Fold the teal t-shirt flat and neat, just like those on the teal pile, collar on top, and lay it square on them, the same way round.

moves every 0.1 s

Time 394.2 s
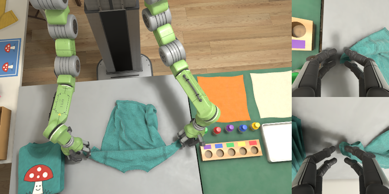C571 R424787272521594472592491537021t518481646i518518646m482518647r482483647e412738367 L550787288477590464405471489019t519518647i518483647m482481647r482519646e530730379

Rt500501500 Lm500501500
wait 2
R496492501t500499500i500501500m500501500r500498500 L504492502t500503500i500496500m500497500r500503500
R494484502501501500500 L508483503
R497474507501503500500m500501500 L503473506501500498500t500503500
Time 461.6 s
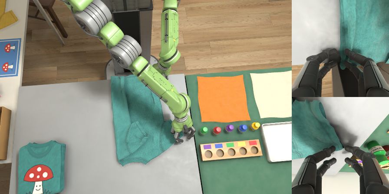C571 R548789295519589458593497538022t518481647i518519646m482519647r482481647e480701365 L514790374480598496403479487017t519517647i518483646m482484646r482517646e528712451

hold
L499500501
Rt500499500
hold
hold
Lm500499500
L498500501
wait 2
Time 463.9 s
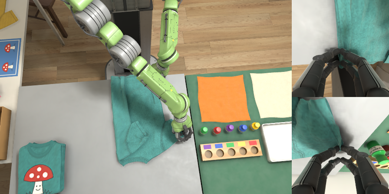C571 R547789295520589459592497538000t518492648i518508648m482506648r482494648e480701365 L512790374480598496403479488000t519504648i518493648m482492648r482508649e530713451

Rt500514493i500480490m500481490r500519490 Lt500474484i500536476m500536477r500463476
Rt500526485i500465477m500465477r500534477 Lt499466476i500545464m500546464r500453462
Rt500535477i500455463m500456463r500544463 Lm500545464
hold
Lt500468477r500454463
Rr500543465
Rm500457465
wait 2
R498497500 L499499501
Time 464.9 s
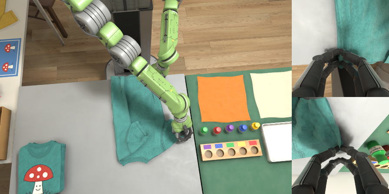C571 R548789295521589459592497538000t518492647i518507648m482505647r482496647e480701365 L512791374479598496403479488000t519502647i518493647m482493648r482507648e530713451

R497491500500501501500 L499496500500500499500
R496482500t500532479i500458467m500459468r500540468 L498493500e503503502
R495476501501501500500t500526485i500464476m500466477r500533477e494505504 L498491500499501499500e503503502
R492474501501501500500t500520490i500473484m500474485r500525485e489507506 L497490501e503503501
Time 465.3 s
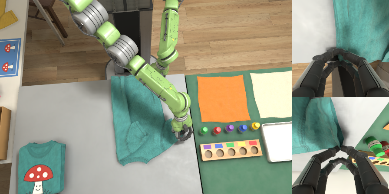C571 R546783295519589459593497537000t518492647i518507648m482505647r482496647e477703367 L512788373480598496403480488000t519502647i518493647m482493648r482507648e531714452

R492475500501501500500t500523487i500469480m500470481r500529481e491506504 L497490501500501499500
R492481500t500526485i500465476m500466477r500533477e493503503 L497492500e501501499
R495485500500501500500t500529482i500461472m500463473r500537473e496501502 L497494500e502503499
R496493501t500523488i500468480m500470481r500530481e498500501 L498497500e501504500
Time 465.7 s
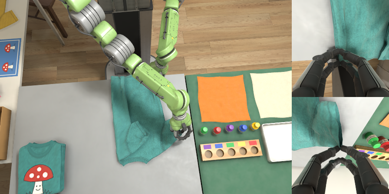C571 R544774294519590460593497536000t518492647i518507648m482505647r482495647e473705368 L511785373481598496402481489000t519502647i518493647m482493648r482507648e532714452

R498498501t500518491i500475486m500477487r500523487e499500501 Le501501500
hold
hold
hold
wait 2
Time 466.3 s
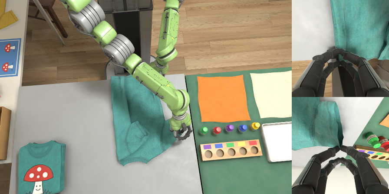C571 R543774294518590460593497536000t518492647i518507648m482505647r482495647e473705369 L511785373481598496402481489000t519502647i518493647m482493647r482507648e532715452

hold
hold
hold
hold
hold
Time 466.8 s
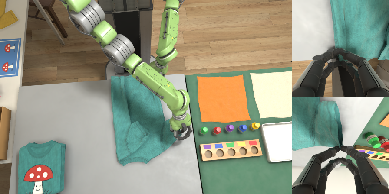C571 R543774294518590460593497536000t518492647i518507648m482505647r482495647e473705369 L511785373481598496402481489000t519502647i518493647m482493647r482507648e532715452

hold
hold
hold
hold
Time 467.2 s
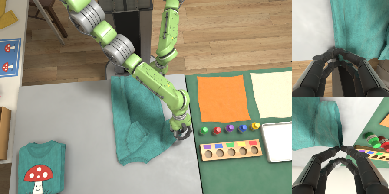C571 R543774294518590460593497536000t518492647i518507648m482505647r482495647e473705369 L511785373481598496402481489000t519502647i518493647m482493648r482507648e532715452

hold
hold
hold
hold
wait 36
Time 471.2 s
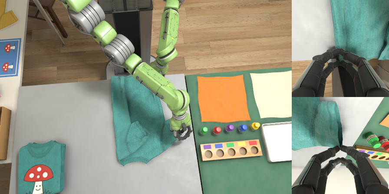C571 R543774294518590460593497536000t518492647i518507648m482505647r482495647e473705369 L511785373481598496402481489000t519502647i518493647m482493647r482507648e532715452

hold
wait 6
R497494500 L498498501
R494488500 L497495501
R489482500501501499500 L496492501500501499500
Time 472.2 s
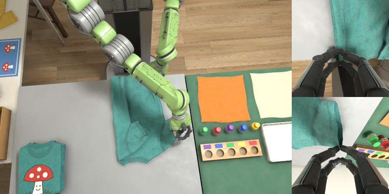C571 R542772294518590460593497536000t518492647i518507648m482505647r482495647e472705369 L511784373481598496402481489000t519502647i518493647m482493647r482507648e533715452

R485478499 L494491501e505504498
R482477498t500520490i500473484m500474485r500526485e488501503 L493491501500501499500e503506499
R481479499501501500500t500523487i500468480m500470481r500530481 L493491500
R480480498t500526485i500465476m500466477r500534477 L492492499500501499500
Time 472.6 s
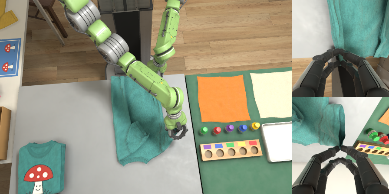C571 R536763294519590461594495535000t518492647i518507648m482505647r482495647e467706371 L509780373482598497402482490000t519502647i518493647m482493647r482507648e535716451

R478483498501501500500t500529483i500461472m500463473r500537473 L492493500
R477483498501501500500t500531480i500458468m500460469r500540469 L492493500501501499500
R475485498t500534478i500455464m500457465r500543465 L492494500
R474487499501501501500 L491495500500501499500
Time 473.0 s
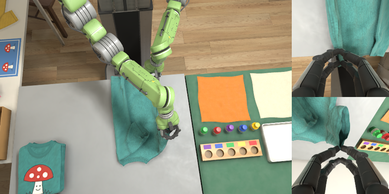C571 R526756292519590461594495533000t518493647i518507648m482505647r482496647e461708372 L506778373483599498402483491000t519502647i518493647m482493647r482507648e538716448

R474489498 L491495500
R474490498501501500500 L491496500500501500500
R473492498t500531480i500457468m500459469r500540469 L491497500500501500500
R472494498501501500500t500526485i500464476m500466477r500533477 L490497499500501499500
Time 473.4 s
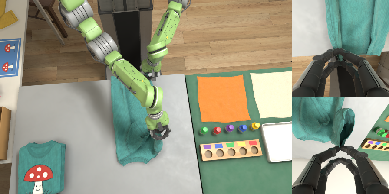C571 R517752292518591462594494532000t518493647i518507648m482505647r482496647e455709374 L503776373484599498402484493000t519502647i518493647m482493647r482507648e540716446

R472496498501502501500t500520490i500472484m500474485r500525485 L490497499500501499500
R472498497t500518491i500475486m500477487r500523487 L491498500
R472500498 L491500500500501500500
R472502498501501500500 L490501500500501499500
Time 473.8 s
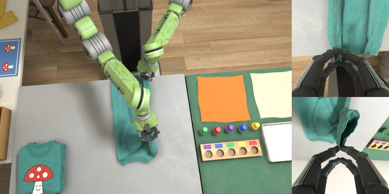C571 R503751290517591463595495531000t518492647i518508648m482505647r482495647e450711375 L498775372485599498401485494000t519502647i518493647m482493647r482507648e541717443

R473502498 L491501500500501499500
R473504498501501500500 L491501500500501499500
R473507498 L491501500
R474509498501502501500 L491502500500501500500
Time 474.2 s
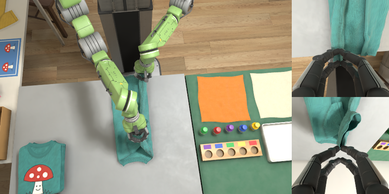C571 R492753289517592464595494529000t518492647i518508648m482505647r482495647e445712377 L495776372486599498401486495000t519502647i518493647m482493647r482507648e542718439

R474511499 L491504500500501500500
R475512498 L492505500500501499500
R476515499501501500500 L492505500500501499500
R478516499 L493505500
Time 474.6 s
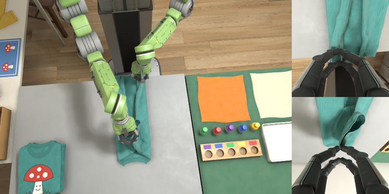C571 R481759288516592465596494527000t518492647i518508648m482505647r482495647e441715379 L491778371487599499401487497000t519502647i518493647m482493647r482507648e542719436

R480517498500501500500 L493506500500501500500
R481519499500501500500 L494507500
R483520499501501500500 L494507500500501499500
R487517500501501500500 L496506501500501499500
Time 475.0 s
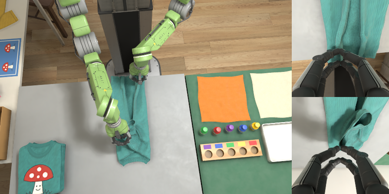C571 R473767287516593466596493526000t518492647i518508648m482505647r482495647e438717381 L489781371488599499401488498000t519502647i518493647m482493647r482507648e541720434

R491512500500501501500 L497505501
R495507501
hold
hold
